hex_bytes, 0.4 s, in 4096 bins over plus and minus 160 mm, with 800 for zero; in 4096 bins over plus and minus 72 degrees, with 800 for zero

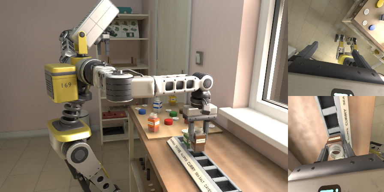R 200 353 747, 0 100 0, -98 0 -21, 44. L -266 92 1454, 0 100 0, 58 0 -82, 110. Base. Camera 452, 0 25 97, 100 0 0

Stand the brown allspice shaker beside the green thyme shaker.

7FE7F782C800800800B1F800800800800800800000800800800
